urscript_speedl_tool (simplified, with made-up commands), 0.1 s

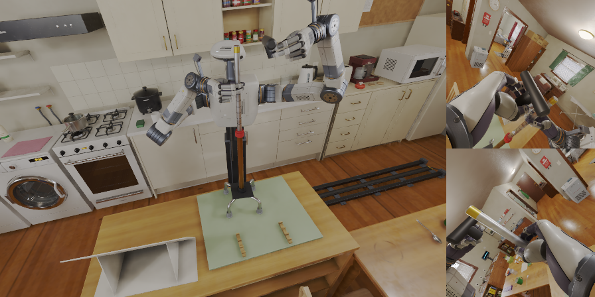R 48 260 732, 100 0 -7, -7 0 -100, 0, tips 18 44 123, 22 55 122, 5 54 119, -10 37 76, -22 39 59. L 154 147 714, -94 34 1, 4 8 100, 23, tips 15 -27 124, 24 -65 125, 6 -65 125, -10 -43 56, -22 -42 51. Base. Camera 927, -5 59 80, 100 8 0

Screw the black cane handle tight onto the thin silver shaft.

right: speedl(in_tool([0.000, 0.000, 0.000, 0.00, 0.00, 0.00]), a=5)
right: rq_move(255)
right: set_thumb([0.000, 0.000, 0.000])
right: set_index([0.000, 0.000, 0.000])
right: set_middle([0.000, 0.000, 0.000])
right: set_ring([0.000, 0.000, 0.000])
right: set_little([0.000, 0.000, 0.000])
left: speedl(in_tool([0.201, 0.023, 0.023, 0.16, 0.65, -0.14]), a=5)
left: rq_move(233)
left: set_thumb([0.000, 0.000, 0.000])
left: set_index([0.000, 0.000, 0.000])
left: set_middle([0.000, 0.000, 0.000])
left: set_ring([0.000, 0.000, 0.000])
left: set_little([0.000, 0.000, 0.000])
set_base([0.000, 0.000, 0.00])
